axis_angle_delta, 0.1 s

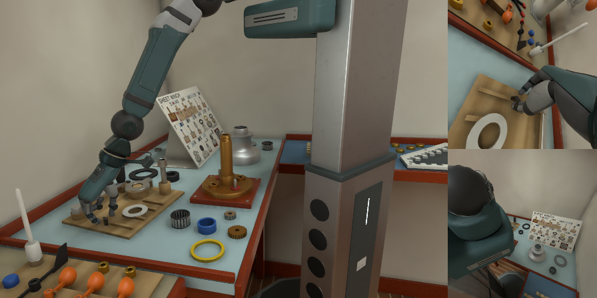R 176 615 35, 23 -12 -97, -15 98 -15, 11, tips 15 28 125, 15 65 125, 6 43 74. Base. Camera -552 747 408, 79 -54 -30, -58 -82 -4

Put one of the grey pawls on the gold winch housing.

position: 0.0 0.0 -0.6; rotation: 0.80 0.53 0.28 0.1; gripper: 1.1; thumb: 0.0 0.0 0.0; index: 0.0 0.0 0.0; middle: 0.0 0.0 0.0
base: 0.0 0.0 0.0
